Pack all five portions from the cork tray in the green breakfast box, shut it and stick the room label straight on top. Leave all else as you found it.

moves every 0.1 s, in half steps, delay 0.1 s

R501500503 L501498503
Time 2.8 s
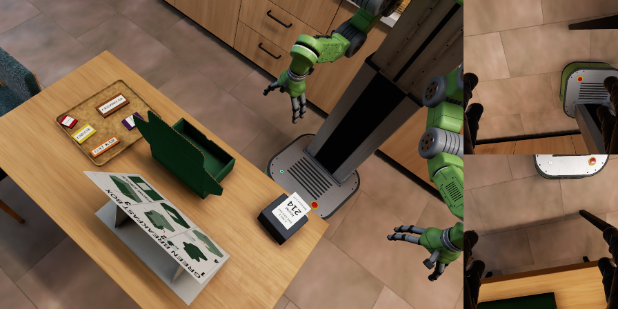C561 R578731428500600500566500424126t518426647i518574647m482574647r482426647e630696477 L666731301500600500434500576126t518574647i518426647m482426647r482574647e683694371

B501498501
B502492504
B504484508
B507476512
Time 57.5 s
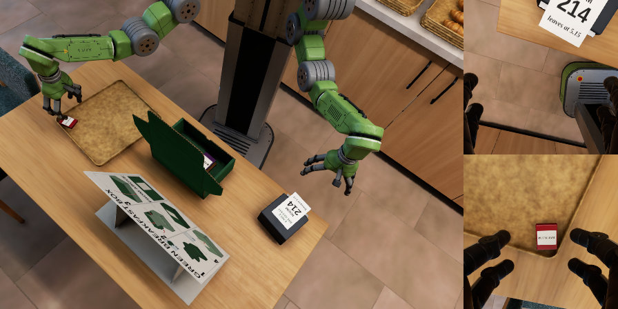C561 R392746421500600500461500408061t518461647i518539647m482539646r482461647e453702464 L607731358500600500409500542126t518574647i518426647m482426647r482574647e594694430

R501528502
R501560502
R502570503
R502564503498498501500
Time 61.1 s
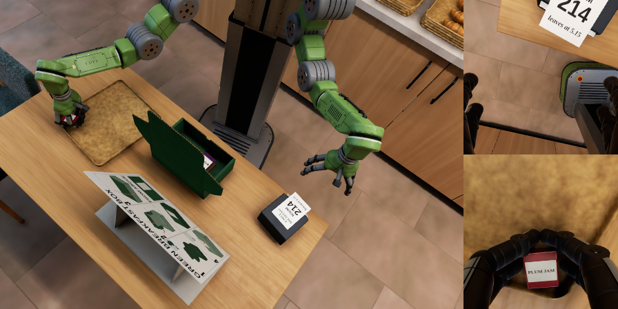C561 R392769421500600500462499407000t518493647i518507647m482529647r482471647e455708466 L607731358500600500409500542126t518574647i518426647m482426647r482574647e594694430

Rt500504498i500493497m500493499r500507499
Rt500505498i500492497m500493499r500507499
Rt500508496i500488494m500488497r500512497
Rt500509496i500486494m500486497r500514497
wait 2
Rr500513496
Ri500487493
hold
Rt500506498i500491496m500491498r500509498
Rt500502499i500496498m500496499r500504499
hold
Rt500506497i500491496m500491498r500509498
Rt500509495i500487493m500486496r500514496
Rt500509496
Rt500509496
Ri500487494
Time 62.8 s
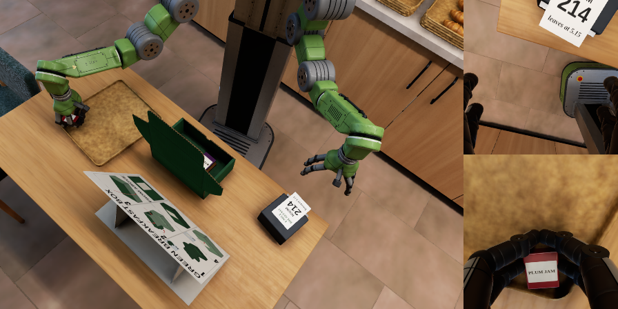C561 R392769421500600500462500407000t518493646i518505646m482526646r482474646e456709466 L607731358500600500409500542126t518574647i518426647m482426647r482574647e594694430

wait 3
Rt500505498i500491496m500491498r500509498
Rt500502499i500496498m500496499r500504499
Rt500502499
Rt500502499i500496498m500495499
Ri500496498
hold
R501476502t500506497i500491496m500490498r500510498
R501436502t500509496i500487494m500486496r500514496
R501408502
R501402502
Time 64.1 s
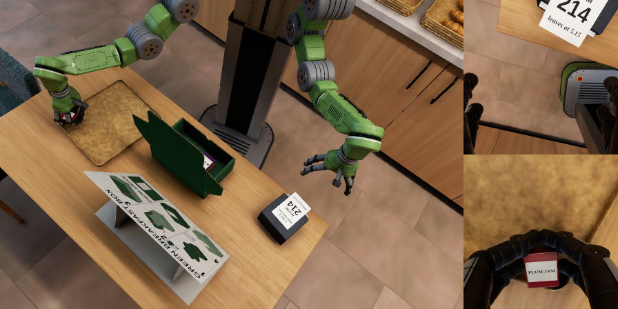C561 R392763421499600500462500407000t518493646i518505646m482526646r482474646e455708466 L607731358500600500409500542126t518574647i518426647m482426647r482574647e594694430

R514412502502498499500
R528426502502494499500t500509497i500487494
R552448504502484499500
R579472507502474499500t500505498i500491496m500491498r500509498
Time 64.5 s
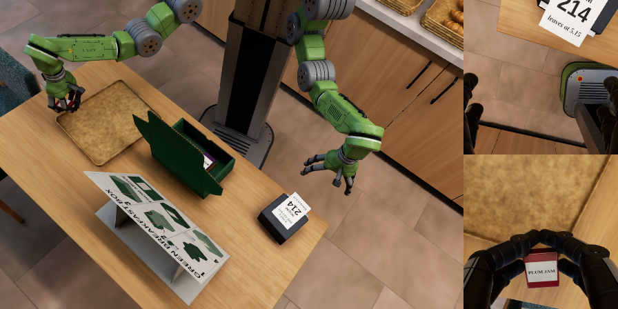C561 R394746422499600500463499407000t518494646i518505646m482526646r482474646e456704465 L607731358500600500409500542126t518574647i518426647m482426647r482574647e594694430

R598488506500468497500t500502498i500496498m500496499r500504499
R606496507500466497500t500501498
R607498509502466499500
R607500509502466499500t500502499i500496498m500495499r500505499
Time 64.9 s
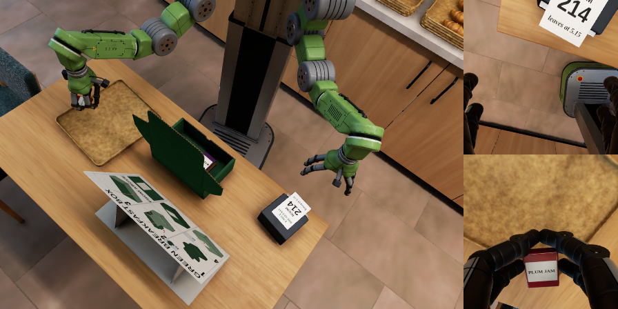C561 R412741423499600499482499402000t518493646i518505646m482526646r482474646e469706471 L607731358500600500409500542126t518574647i518426647m482426647r482574647e594694430

R606500507502466499500
R606502507500464497500
R607502505502464496500i500497499
R603500500503466498500
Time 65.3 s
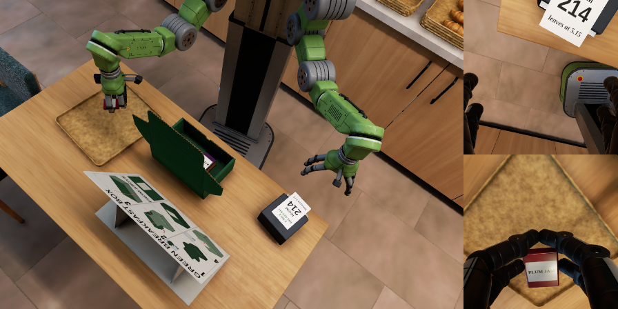C561 R435741424498600499508500400000t518492646i518505646m482526646r482474646e485707479 L607731358500600500409500542126t518574647i518426647m482426647r482574647e594694430

R599500490502466499500
R594500477500466497500
R588500461500466497500
R582500446500466497500
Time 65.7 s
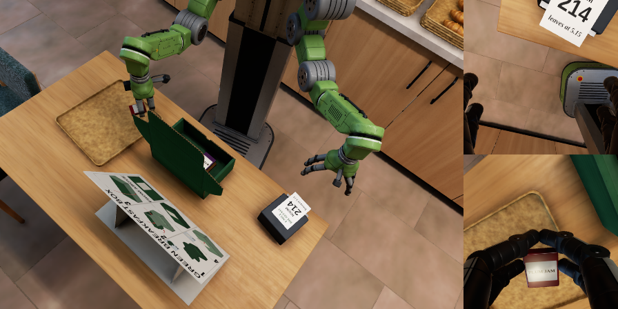C561 R459741422499600500536501407000t518492646i518505646m482526646r482474646e493706485 L608731358500600500409500542126t518574647i518426647m482426647r482574647e594694429

R577500435499466498500
R573500427499466498500
R571500424499464498500
R570500423499464498500
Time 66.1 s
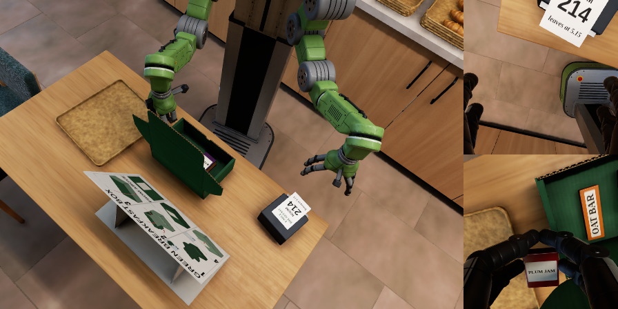C561 R476741408499600501558501419000t518492646i518505646m482526646r482474646e494706477 L607731358500600500409500542126t518574647i518426647m482426647r482574647e594694429

R560510432499470498500
R544526448496478498500
R529548469496486498500
R513568488
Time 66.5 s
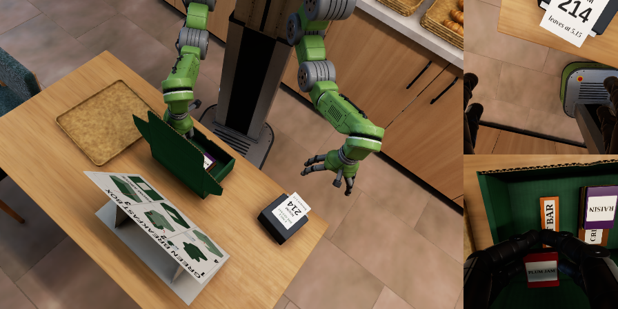C561 R488743394499600501574501432000t518492646i518505646m482526646r482474646e496707465 L608731358500600500409500542126t518574647i518426647m482426647r482574647e594694430

R503578498
R498574501
R500560503
R500544503
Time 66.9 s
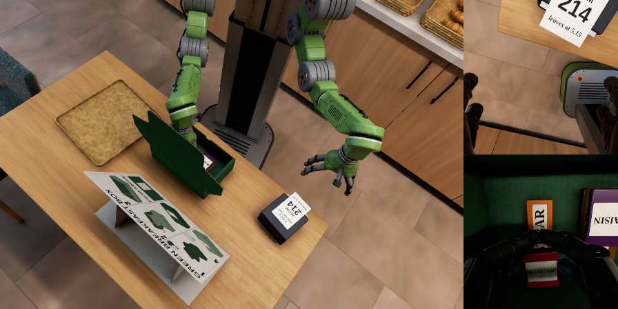C561 R491760391500600501577501436000t518492646i518505646m482526646r482474646e497716465 L608731358500600500409500542126t518574647i518426647m482426647r482574647e594694430

R500526503
R498510501
hold
hold
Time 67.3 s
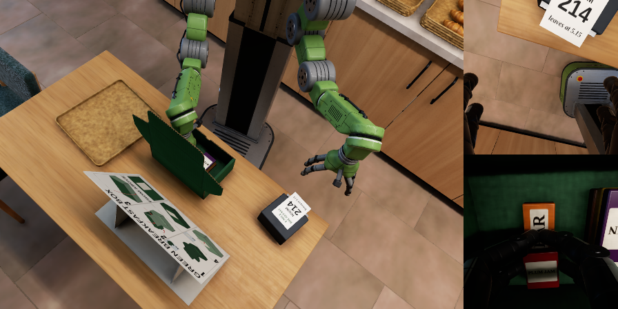C561 R491767391500600500576500436000t518492646i518505646m482526646r482474646e497718467 L608731358500600500409500542126t518574647i518426647m482426647r482574647e594694430

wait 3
Rt500498500i500501500m500497500r500503500
Rt500486501i500514501m500501500r500499500
Rt500476501i500526501m500505500r500494500
Rt500477500i500527500m500506500r500494500
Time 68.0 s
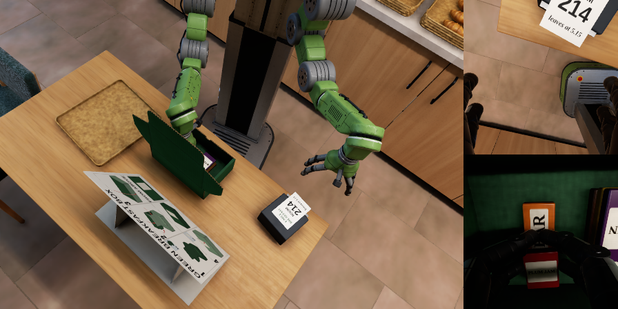C561 R491767391500600500576500436003t518489646i518507646m482527646r482473646e497718467 L608731358500600500409500542126t518574647i518426647m482426647r482574647e594694430

Ri500525500m500506500r500494500
Ri500512499m500503500r500497500
Rt500499500i500503500
R500496503i500498500
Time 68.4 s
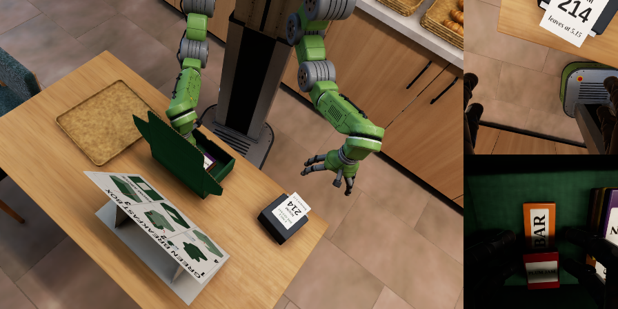C561 R491767391500600500576500436051t518466646i518534647m482532646r482468646e497718467 L608731358500600500409500542126t518574647i518426647m482426647r482574647e594694430

R500474503t500501500
R500442503i500498500
R501424502
R501422502
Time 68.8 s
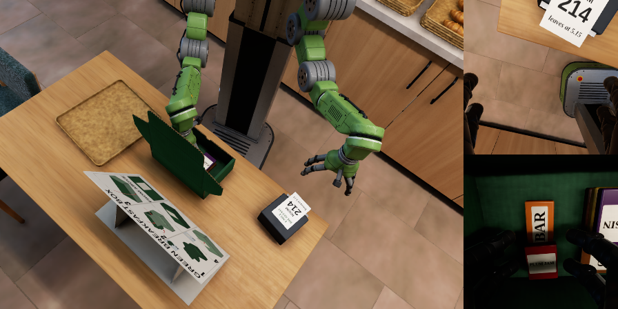C561 R491761391500600499577500436051t518466646i518534646m482533646r482467646e497716466 L608731358500600500409500542126t518574647i518426647m482426647r482574647e594694430

R498422501
R498422501
R500444503
R500476503
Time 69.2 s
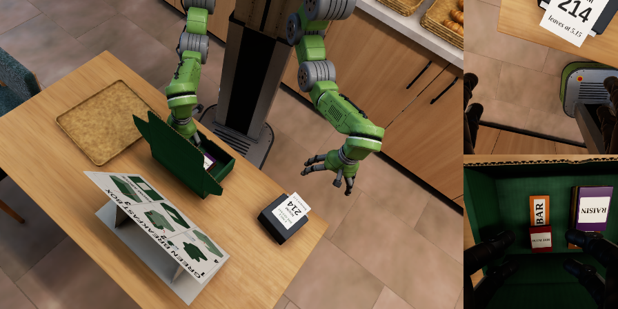C561 R491744391500600499576500436050t518467646i518533646m482533646r482467646e497708463 L608731358500600500409500542126t518574647i518426647m482426647r482574647e594694430

hold
hold
hold
hold
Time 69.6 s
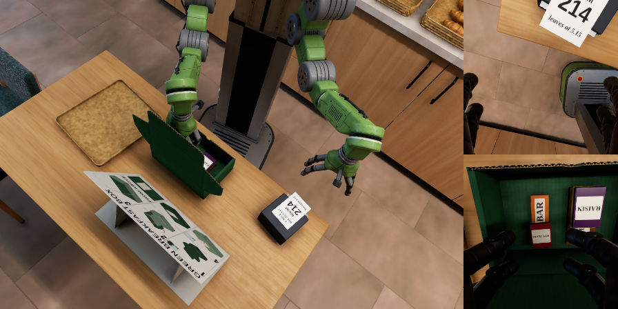C561 R491741391500600500576500436050t518467646i518533646m482533646r482467646e497706463 L608731358500600500409500542126t518574647i518426647m482426647r482574647e594694430

hold
R498498504
hold
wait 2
B499502493
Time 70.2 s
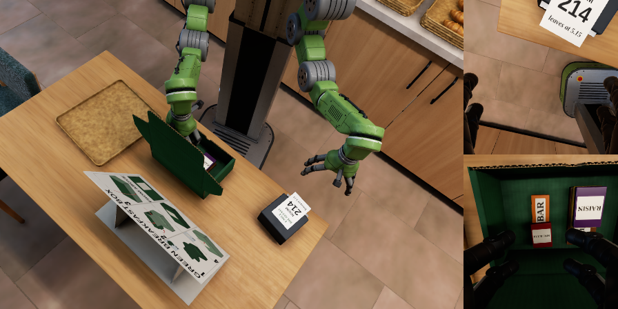C561 R491741391500600500577500436050t518467646i518533646m482533646r482467646e496706463 L608731358500600500409500542126t518574647i518426647m482426647r482574647e594694430

B495507478
B492513461
B489518448
B488520441
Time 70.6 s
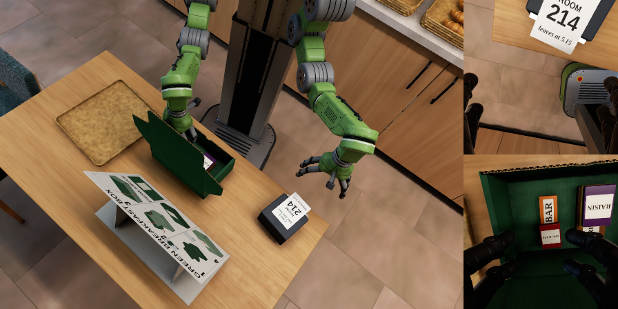C561 R487741395500600500572500431050t518467646i518533646m482533646r482467646e498706467 L601731355500600500412500547126t518574647i518426647m482426647r482574647e593694428

B488520440
R500500500 B490517447
B492513461
B496507480
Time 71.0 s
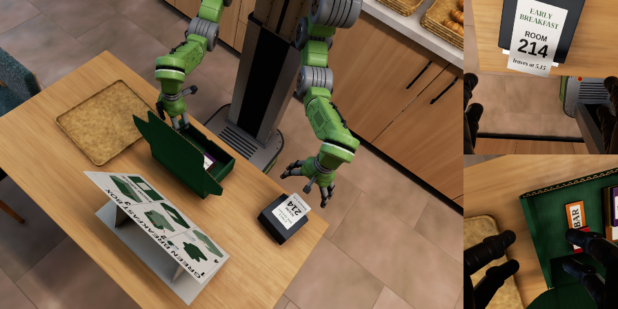C561 R482741409500600500559500419050t518467646i518533646m482533646r482467646e504706478 L588731350500600500421500562126t518574647i518426647m482426647r482574647e591694422

hold
hold
hold
hold
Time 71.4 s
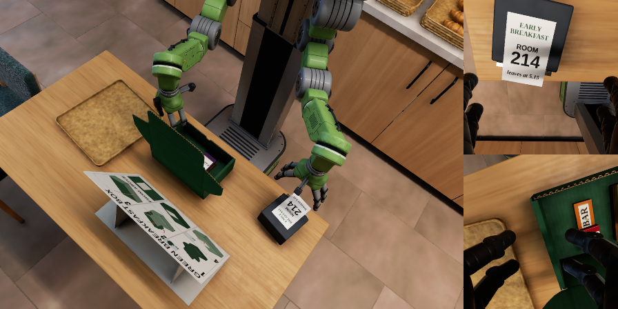C561 R480741412500600500556500417050t518467646i518533646m482533646r482467646e505706479 L584731348500600500424500565126t518574647i518426647m482426647r482574647e590694421

hold
R485472506493466505500t500503500i500497500m500497500r500503500 L488492503500538497500t500497500i500504500m500504500r500496500
R466444511487432510500t500508500i500491500m500491500r500509500 L471486505501576493500t500491500i500509500m500509500r500491500
R458434515483420512500t500501500i500498500m500497500r500503500 L462484506502588491500t500488500i500512500m500512500r500488500e486484499
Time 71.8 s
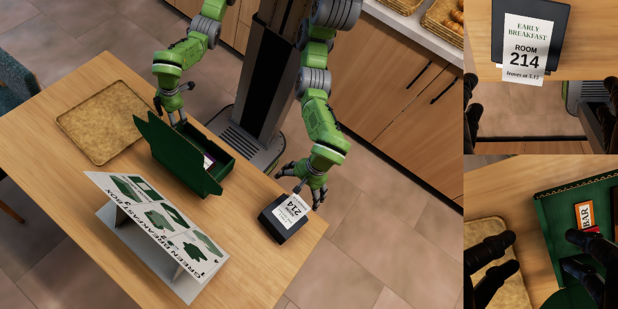C561 R479739412498600498564499424050t518467646i518533646m482533646r482467646e505705480 L583731348501600500431500573126t518573647i518427647m482427647r482573647e590693421

R458436515483420512500t500505499i500492498m500492498r500508498e497488513 L461482507501588493500t500490500i500511500m500511500r500489500e486490499
R459436513483420509500t500503500i500497500m500497500r500503500e492500504 L462482506502588494500t500492500i500511500m500511500r500489500e487490500
R457436512481418505500i500496500m500496500r500504500e486502499 L465486505502588494500t500494500i500511500m500511500r500489500e487494500
R458438508480418502500t500503501i500497501m500498501r500502501e482496501 L466484504501588493500t500495500i500511500m500511500r500489500e486496502
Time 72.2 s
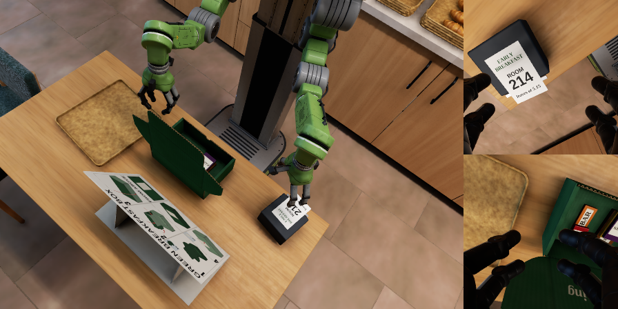C561 R470725414496598482597499474036t518473646i518526646m482525645r482475645e503702484 L575727349507600499492502600103t518560647i518441647m482441647r482559647e587690421

R459442500481418498500t500501500i500497500m500498500r500502500 L468482505501588493500t500494500i500511500m500511500r500489500
R461458479488420496500t500505499i500492498m500492498r500508498 L467484507499588494500t500493500i500511500m500511500r500489500e489506507
R463476453491420498500t500501500i500499500m500499500r500501500 L467486507495588496500t500492500i500511500m500511500r500489500e491520508
R467492430494422501500t500504499i500495499m500495499r500505499 L466484504494586498500t500492500i500512500m500512500r500488500e494518511
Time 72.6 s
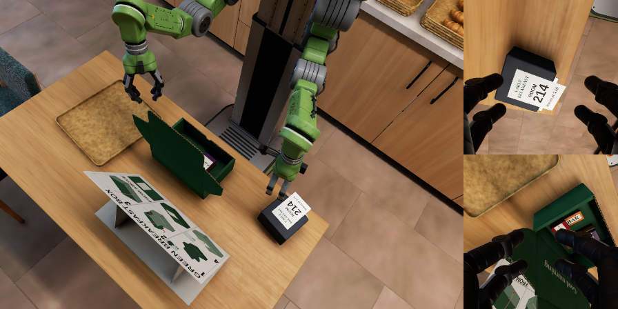C561 R462713414509595471596499528031t518476646i518523646m482523646r482477646e494693482 L568724350509599494549500587085t518554647i518453647m482453647r482547647e584690423

R470500419499428502500t500499500i500503501m500504501r500497501 L468486505494584498500t500491500i500512500m500512500r500488500e497512510
R484500443499454502500t500499501i500503501m500503501r500497501 L468486505494586498500t500491500i500512500m500512500r500488500e498510512
R498498480 L471484505493586497500t500491500i500512500m500512500r500488500e499510507
R503498502498498503500 L471482508491588498500t500489500i500506500m500506500r500494500
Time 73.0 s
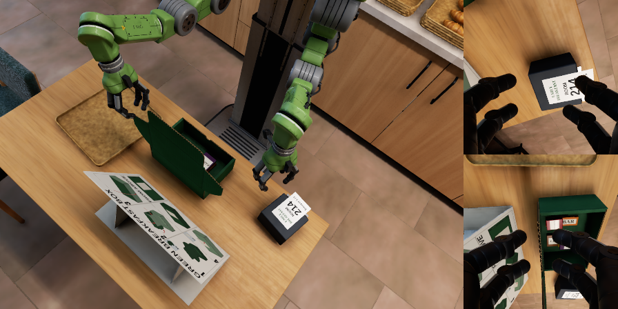C561 R455712399525595480566498575026t518478646i518520646m482520646r482480646e483681468 L561721350505599485592502539061t518543647i518466647m482466647r482534647e584693425

L471482510493588499500t500488500i500506500m500506500r500494500
L469482506494588501500t500487500e498500496
L468486502495588503500t500493498i500513496m500513496r500487496
Re497500498 L466486501496588505500t500498500i500501500m500501500r500499500e498498483
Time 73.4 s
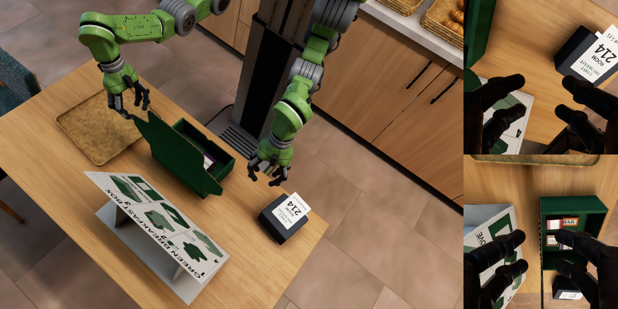C561 R455712398525595479564500577030t518477647i518523647m482523646r482477646e483682468 L553717351492598480594501465035t518528647i518476647m482476647r482524647e584693426

L469484501495588506500t500498500e496494479
L469484503497588507500e497488475
L471484505497588507500e494480469
L469486501497588507500i500499500m500499500r500501500
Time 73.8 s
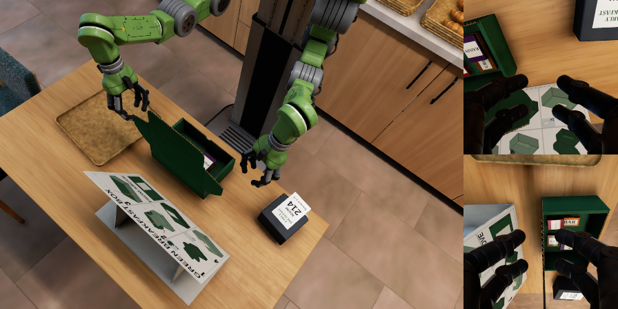C561 R455712398525595479564500577030t518477647i518523647m482523646r482477646e483681468 L544714351476596488551502414029t518523647i518478647m482478647r482522647e583692422

L465488495495588506500
Re498502499 L453490488495588506500e476460447
L438492479498586506500
L424496467498584503500
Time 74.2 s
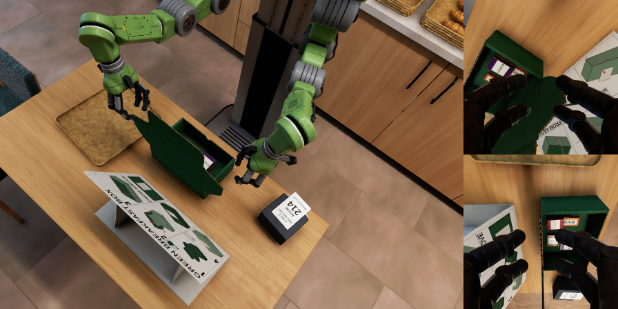C561 R455712398525595479564500577030t518477647i518523647m482523646r482477646e483681468 L537712351469595503494501400029t518523647i518477647m482477647r482523647e580684414

L417502459499578502500
L441500471499552502500
L478496490496520502500
hold
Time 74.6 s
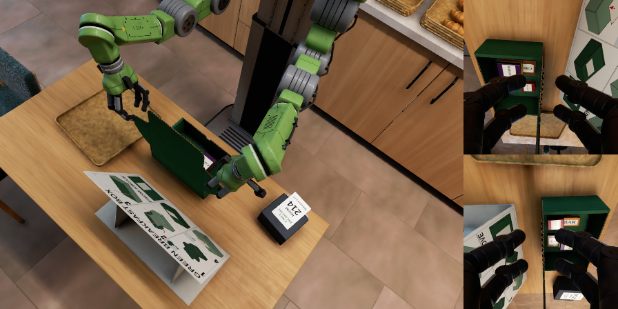C561 R455712397525595479564500577030t518477647i518523647m482523646r482477646e483682468 L520712343475594522437502423029t518523647i518477647m482477647r482523647e569671398

hold
hold
hold
hold
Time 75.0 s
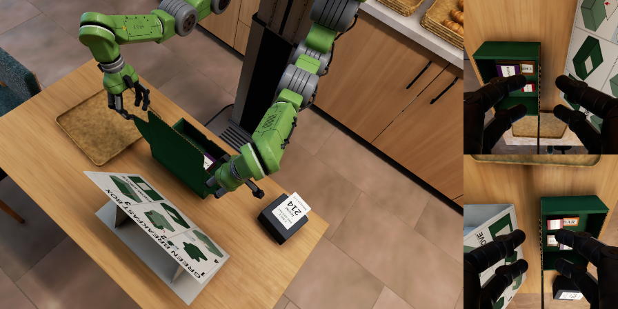C561 R455712398525595479564500577030t518477647i518523647m482523646r482477646e483681468 L520712344475595521436500424029t518523647i518477647m482477647r482523647e569671398

R498502499
hold
hold
hold
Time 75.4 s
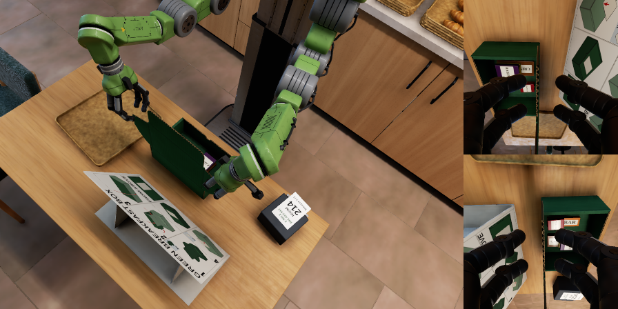C561 R455713397525595479564500577030t518477647i518523647m482523646r482477646e483682468 L520712343475595521436500423029t518523647i518477647m482477647r482523647e569672398

hold
R509514502500502500500t500505500i500496500m500496500r500504500 L496516505t500496500i500505500m500505500r500495500
R513530500t500506498i500493498m500494498r500506498e509518505 L491532508500502500500t500493498i500511497m500511497r500489497
R512536497t500517493i500477491m500477491r500523491e507518503 L491536511t500498500i500502500m500502500r500498500e496514499
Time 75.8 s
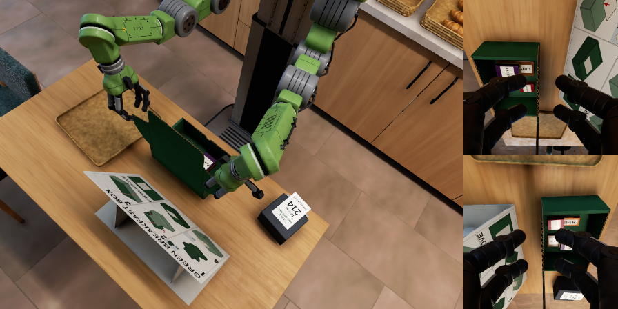C561 R456713397524595479565500576028t518478647i518522647m482522646r482478646e484683468 L520713344475595521436500423028t518522647i518478647m482478647r482522647e568673398

R511534496t500504500i500497500m500497500r500503500e503508500 L493534512t500496500i500504500m500504500r500496500e496526505
R511534496t500501502i500500502m500500502r500500502 L493534512i500502501m500502501r500498501
R511532496t500498504i500505505m500509505r500491505 L493530509t500496500
R507518498t500509496i500486495m500486495r500514495 L495516506t500495499i500507498m500507498r500493498
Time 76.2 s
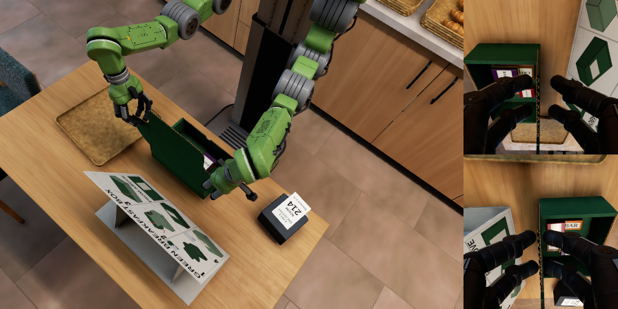C561 R458722396525595479565500576010t518486646i518512645m482513645r482487645e486686469 L518722345475595521435500424016t518516646i518484646m482484646r482516646e568678400

Rt500523487i500466481m500466481r500534481 Lt500482492i500526487m500526487r500474487
Rt500501500i500499500m500499500r500501500 Lt500499499i500503499m500503499r500497499
Rt500499501i500499501m500500501r500501501 Lt500493497i500511495m500512495r500489495
Rt500513494i500481490m500482491r500520490 Lt500482490i500525485m500527484r500473484
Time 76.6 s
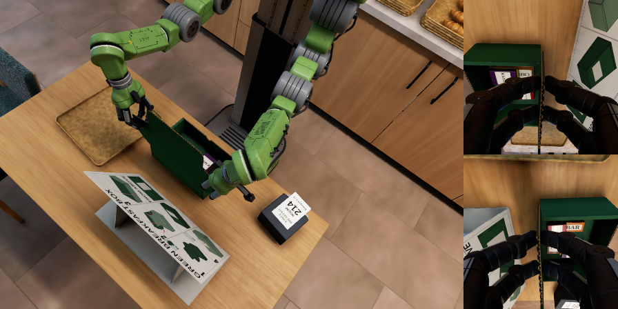C561 R459724395525595479565500576000t518492644i518506643m482506643r482493644e486688469 L517724346475595521435500424000t518509644i518494643m482493644r482507644e568680400

Rt500526484i500464474m500464475r500537474 Lt500471481i500538470m500539469r500460469
Rt500529480i500461468m500461469r500540468 Lt500473482i500536472m500538470
Rm500462470r500539469 Lt500474483r500462471
Rt500527481i500462469 Lt500475483m500537471
Rt500527482r500538470 Li500536472
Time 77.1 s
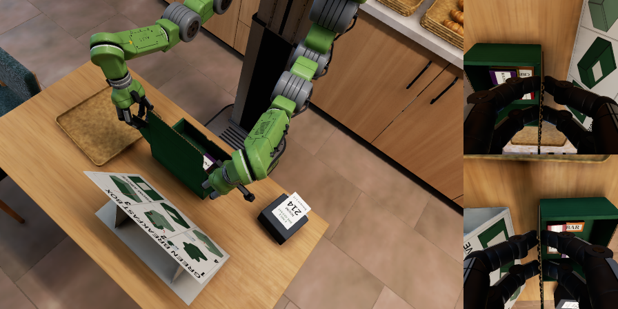C561 R459724395525595479565500576000t518493644i518505644m482506643r482494644e486688469 L517724346475595521435500424000t518507643i518495643m482494643r482506643e568680400

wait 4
R502496504 L502496504
hold
hold
hold
R507500508500520500500 L505500509500480500500
R513502513500540500500 L509502517500462500500
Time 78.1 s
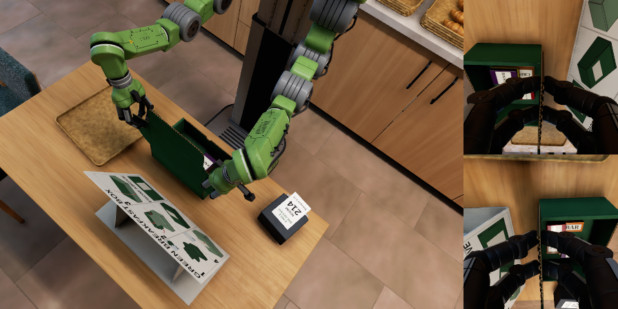C561 R459724396525595479565500576000t518493644i518505644m482506643r482494644e487688469 L517724346475595521435500424000t518507643i518495643m482494643r482506643e568680400

R516500515500546500500 L511500522500454500500
R517498514500546500500 L508498522500454500500
R518498512500546500500 L507498521500454500500
R518500509500546500500 L503500518502454501500
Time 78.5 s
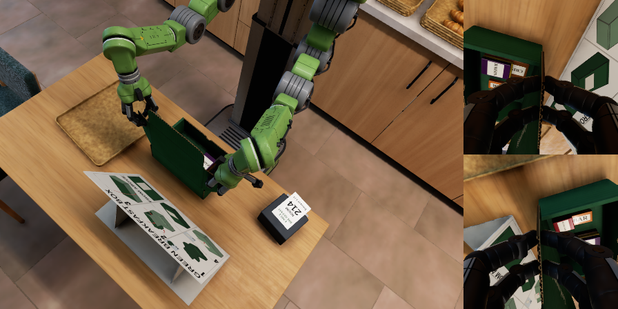C561 R461724398516595472586500552000t518493644i518505643m482506643r482494644e491695474 L519724349470595512462499407000t518507643i518495643m482494643r482506643e572688407

R516500505500546500500 L501500518502454501500
R517500504500546497500 L502500520501454498500
R520500503500548497500 L501498521501454498500
R520498503500548500500 L498498522500454500500
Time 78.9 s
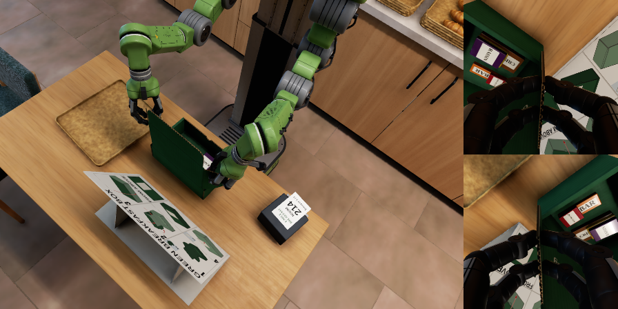C561 R464724399506595468598500519000t518493644i518505643m482506643r482494644e497700478 L520724352468595501497500400000t518507643i518495643m482494643r482506643e574695414

R520498501500546500500 L497498520500454500500
R521500499500546500500 L495498519502454501500
R520500498500546500500 L492500519502454501500
R518500497500546500500 L491498518500454500500
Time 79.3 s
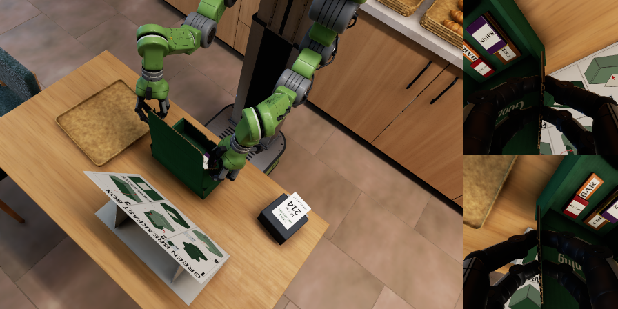C561 R468724399494594468599500483000t518493644i518505643m482506643r482494644e501704479 L519724356469595490532500405000t518507643i518495643m482494643r482506643e575700420

R518498494500546500500 L491498518500454500500
R519498495500544500500 L491498518499454502500
R521502499493542505500 L495502522495456506500
R526506506485540509500 L500506526490460513500
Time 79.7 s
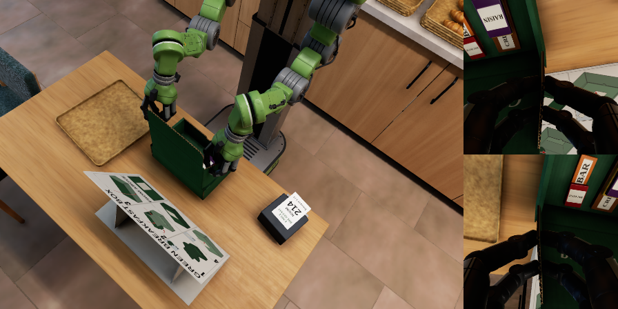C561 R471724398485594471589500454000t518493644i518505643m482506643r482494644e505705478 L517724359474594481559500419000t518507643i518495643m482494643r482506643e575703425

R530510514480536512500 L506510531483466518500
R532516518476528517500 L512514533480472522500
R528520522472518519500 L518518532477482525500
R524524524471508520500 L519522531474492526500
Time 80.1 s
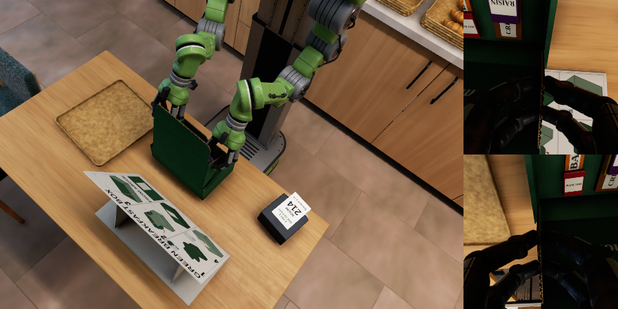C561 R476726399469589467572499431000t518493644i518505643m482506643r482494644e512713485 L518726364472589464579501439000t518507643i518495643m482494643r482506643e582713436

R521526525471502523500 L520524526474496523500
R518528525474500523500 L518526525474500523500t500475484i500535473m500538470r500463470
R517530524474500523500 L518528522473500522500e582504581
R517530521474500523500 L517528521473500522500
